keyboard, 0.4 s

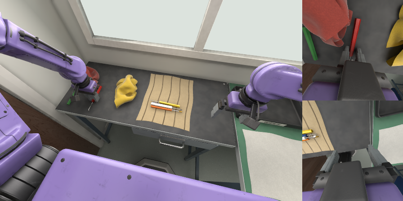R 292 436 200, 0 100 0, 98 0 -22, 94. L -296 542 351, 0 100 0, 98 0 -21, 24. Base. Head 12 58. Camera 1358, 0 85 53, 100 0 0

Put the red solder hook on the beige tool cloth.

L> x15
